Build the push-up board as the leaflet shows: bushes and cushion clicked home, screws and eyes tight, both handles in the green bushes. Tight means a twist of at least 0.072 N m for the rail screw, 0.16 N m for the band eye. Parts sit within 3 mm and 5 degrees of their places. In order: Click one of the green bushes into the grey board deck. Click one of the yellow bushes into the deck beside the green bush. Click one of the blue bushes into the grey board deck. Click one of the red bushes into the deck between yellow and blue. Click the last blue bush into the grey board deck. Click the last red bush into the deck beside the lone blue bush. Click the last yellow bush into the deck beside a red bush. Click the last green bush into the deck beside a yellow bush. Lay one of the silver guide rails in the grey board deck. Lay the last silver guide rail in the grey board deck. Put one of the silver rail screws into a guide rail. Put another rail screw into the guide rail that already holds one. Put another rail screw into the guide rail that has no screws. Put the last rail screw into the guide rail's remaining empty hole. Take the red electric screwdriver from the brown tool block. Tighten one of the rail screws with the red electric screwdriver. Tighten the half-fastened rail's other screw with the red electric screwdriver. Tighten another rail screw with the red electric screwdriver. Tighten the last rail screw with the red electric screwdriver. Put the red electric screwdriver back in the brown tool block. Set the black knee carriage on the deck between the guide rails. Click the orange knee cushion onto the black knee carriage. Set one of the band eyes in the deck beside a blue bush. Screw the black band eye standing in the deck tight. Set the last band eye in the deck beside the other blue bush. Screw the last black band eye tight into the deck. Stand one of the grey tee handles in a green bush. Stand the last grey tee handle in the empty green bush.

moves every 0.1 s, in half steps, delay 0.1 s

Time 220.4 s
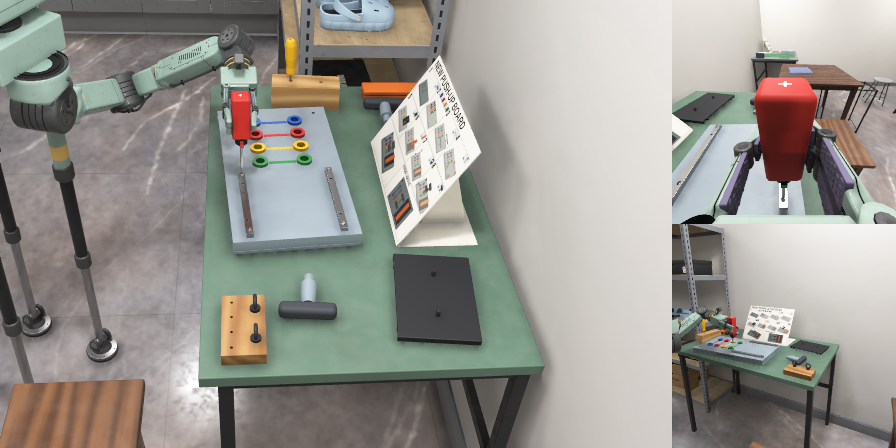C540 R463750629512531406401499487041e379778701

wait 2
R502506499503498500500
R502498499503492500500
R502492499
R500484500500496500500
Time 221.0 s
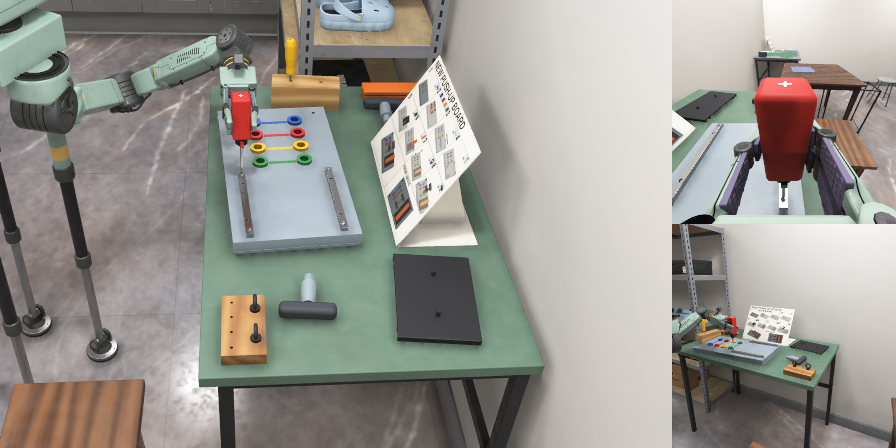C540 R463750629515532406401499484041e378778701

hold
hold
R500498500
hold
R503494503500498500500
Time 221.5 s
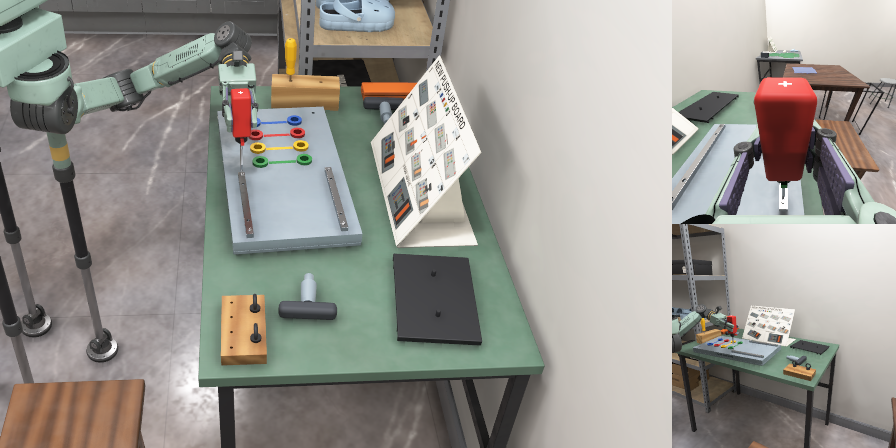C540 R463748629516531406401499483041e378777702

R516480516500486500500
R530464532500472500500
R547470549500454500500
R563486562502442499500
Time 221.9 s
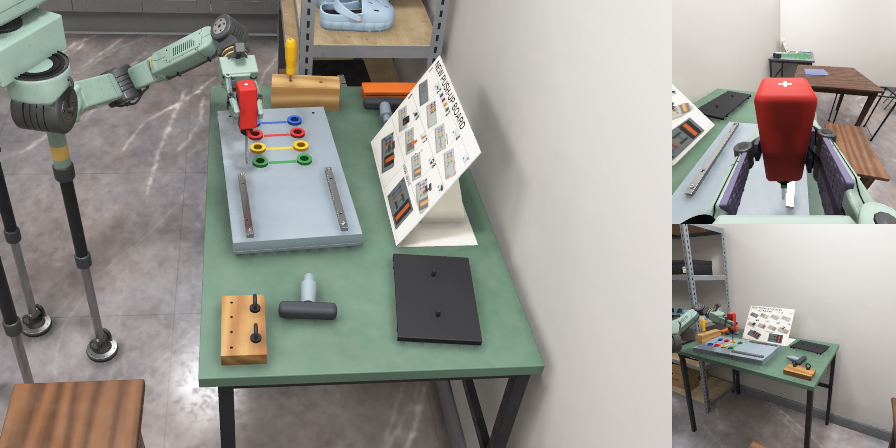C540 R467743633528532409405499470041e377775703

R569498570502436499500e443484517
R570498574500434500500e445474518
R566498572499434498500
R566498572500434500500
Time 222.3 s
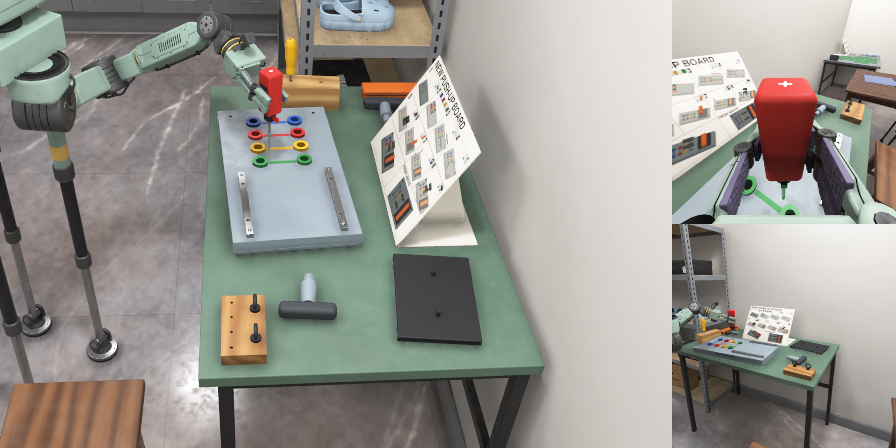C540 R481743647564532430426499432041e367770707

R565500574502434499500
R560498575502434499500e484442516
R555498577502434499500e501456510
R549496576500436500500e525478502
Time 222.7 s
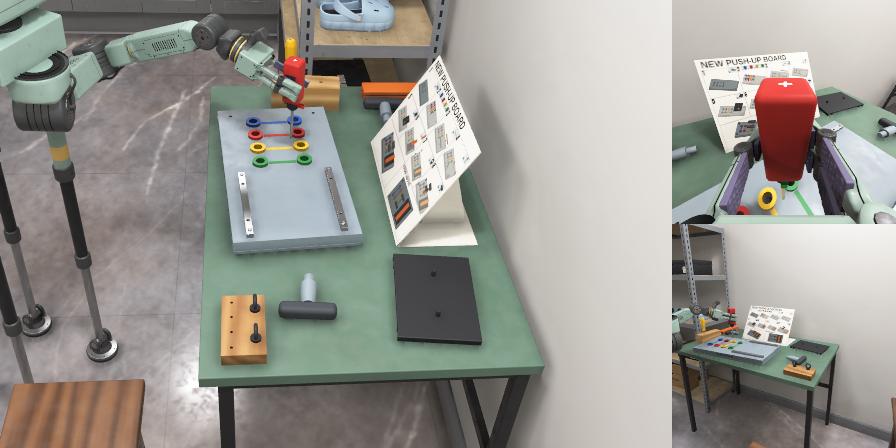C540 R495743662588532466464500407041e362760710

R546496582502434499500
R541496586502432499500
R535496588500432497500
R530496588499434498500
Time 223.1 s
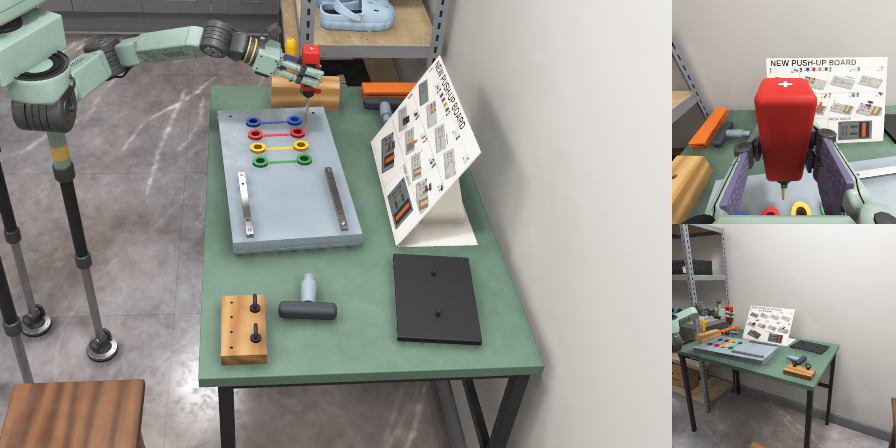C540 R504742679594532509509500400041e369758710

R524498590500432500500e574490485
R518496592502432499500e571478485
R512496595502432499500e570468483
R508498596500434500500e564436485
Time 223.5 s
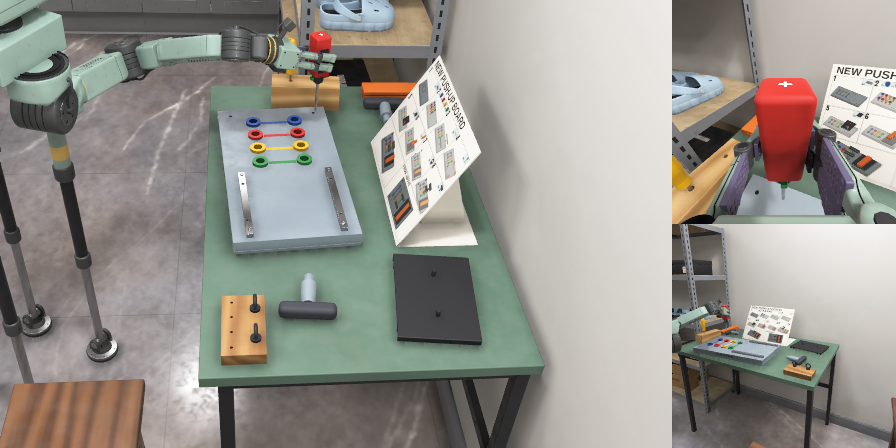C540 R508742697581532550553500415041e383757707

R502500592500434500500e556408486
R499496595502434499500
R496494595500434500500e564398467
R498500593498436501500e568388456
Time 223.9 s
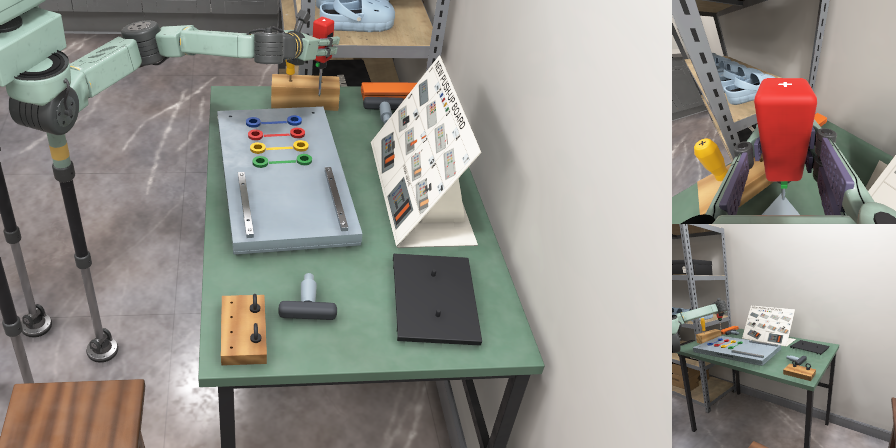C540 R509742717550532581585499447041e396743703

R494492589503434500500e577402440
R495500578500438500500e586438428
R496504566500448500500e577460430
R495508556500464500500e556480445
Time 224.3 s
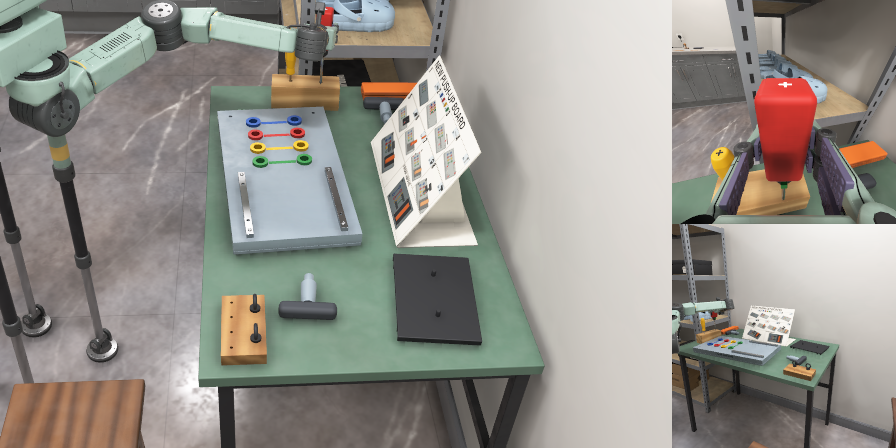C540 R509743735510532594599500490041e411725692

R496508535502482499500e529488470
Re511490488
hold
R499500498
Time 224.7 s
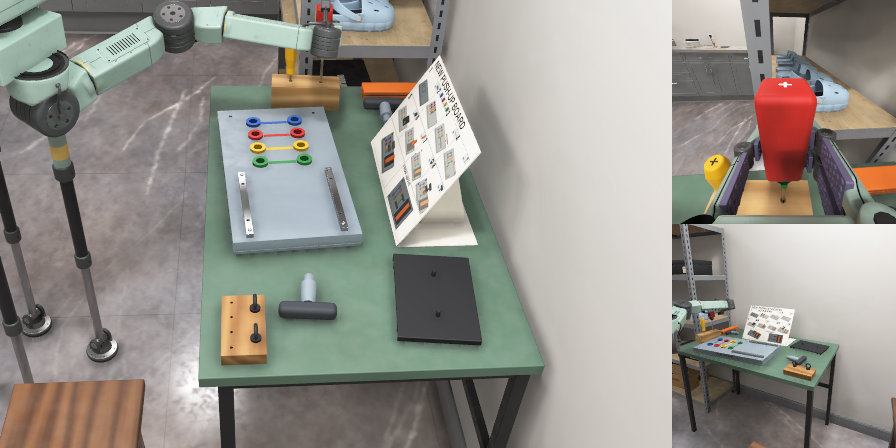C540 R509744741499531595600499501041e419721684

hold
hold
R500502500
R500506500
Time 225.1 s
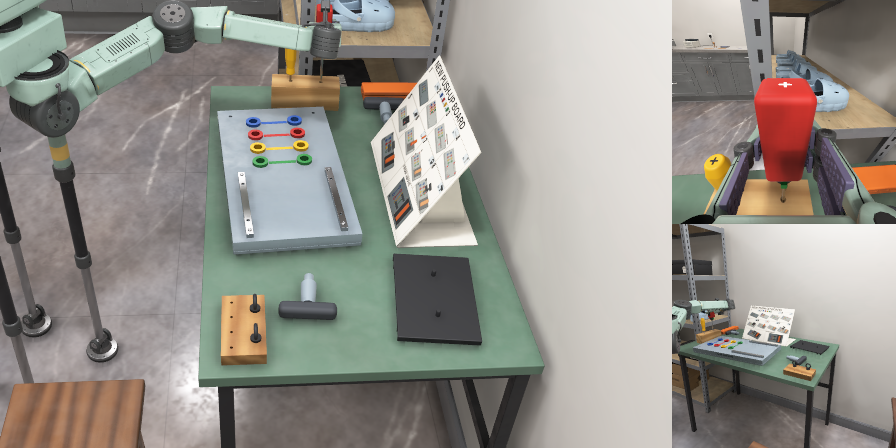C540 R509744741499531595600499501041e419721684

R500510500
R500510500
R500510500
R500508500
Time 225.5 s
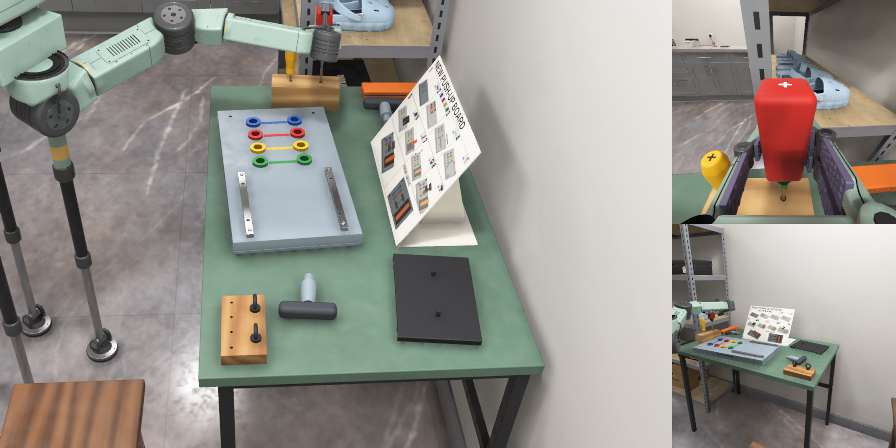C540 R509747741499531595600499501041e419722684

R500506500
R500502500498500501500
hold
hold
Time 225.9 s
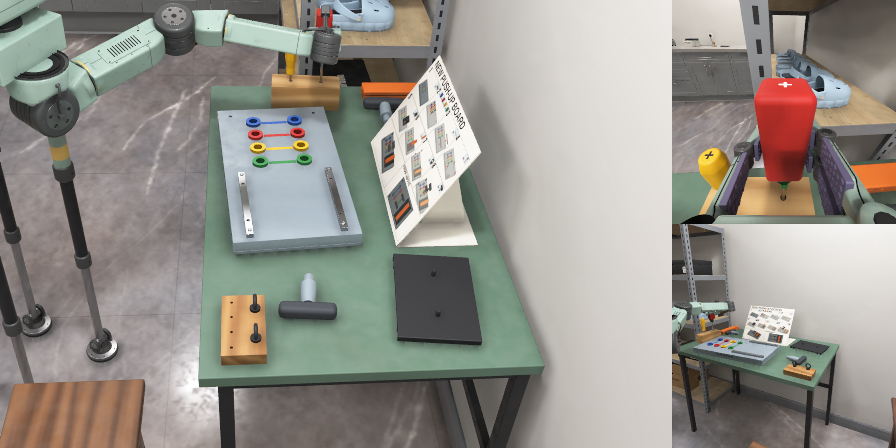C540 R509748741499531595600500501041e419723684

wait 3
R500498497
hold
hold
R499522498
R499548498e501512502
R499568498e504512499
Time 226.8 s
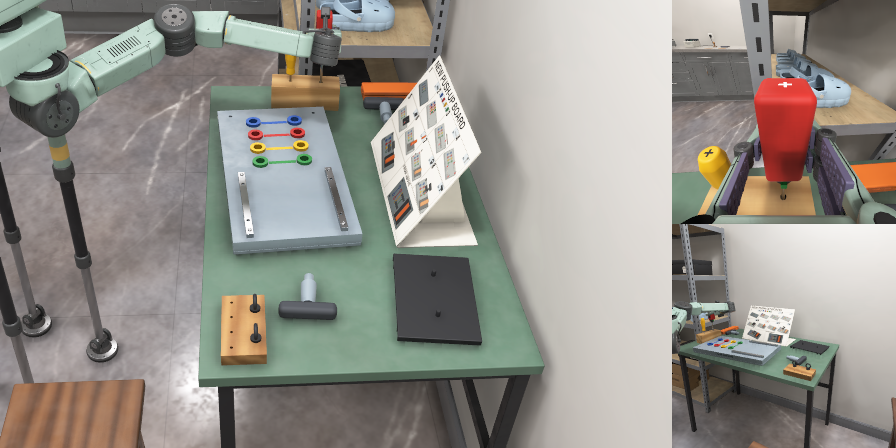C540 R509750741499531595600499501041e419724684

R500558497e506514498
R499540498e504512499
R500522500e503510500
R500508500
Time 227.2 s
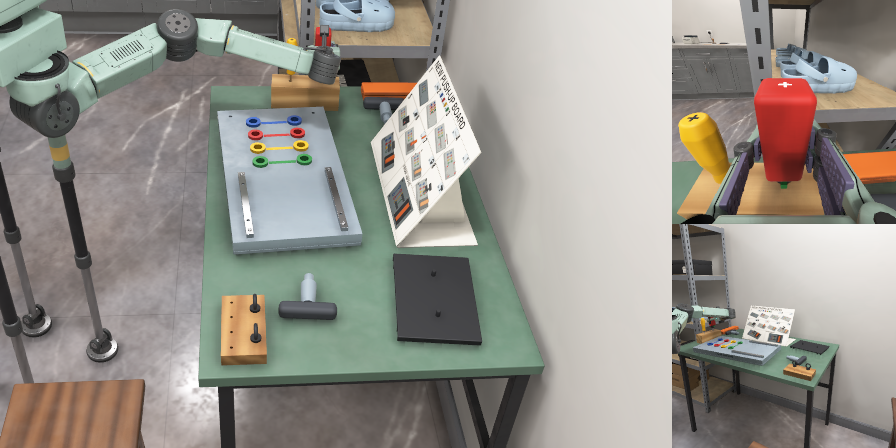C540 R509761741499531595600500501041e420727684

hold
hold
R500502497500500500517
hold
R500502497
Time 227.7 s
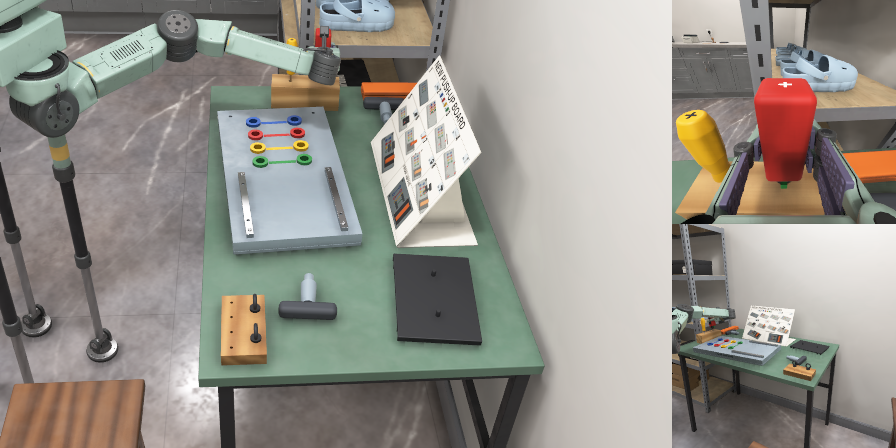C540 R509762741499531595600500501043e420727684

R499500493
R500500472
R500500448
R502500431e510478484
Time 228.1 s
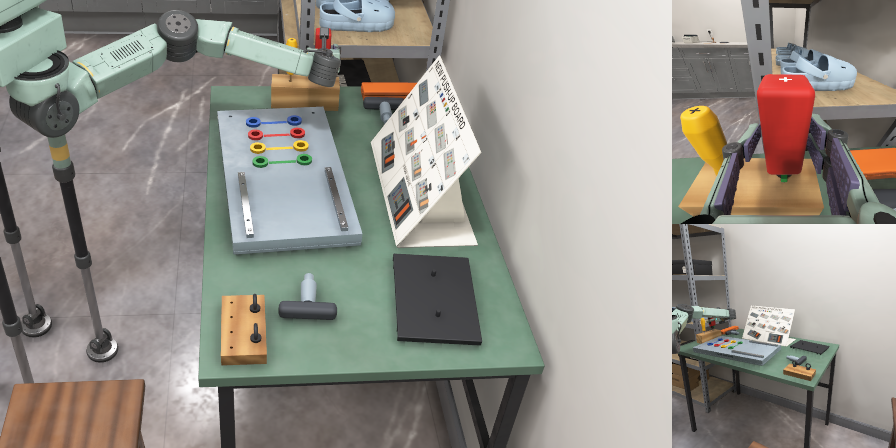C540 R509762738499531595600500501058e420727684

R501498426e510468478
R496484427497504503500e502466487
R495474423493510504500
R488480408487518506500
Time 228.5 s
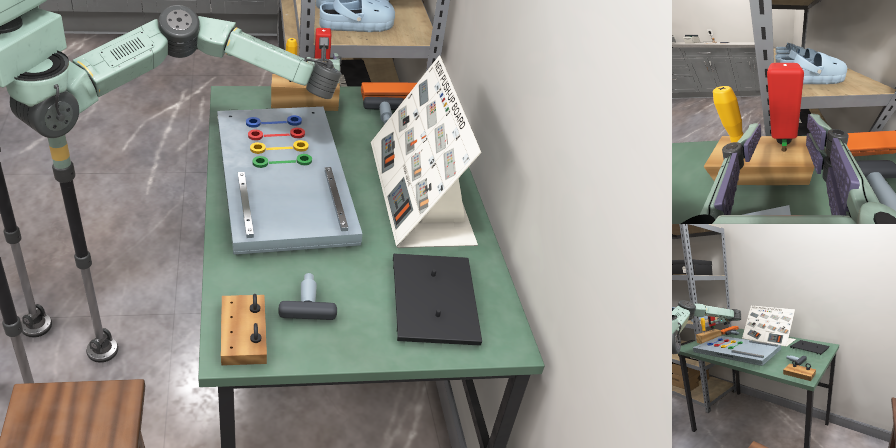C540 R509761724500532595600500500058e422722681

R482496392484522509500
R480508383482526510500
R482508382481526508500
R480508383481526508500
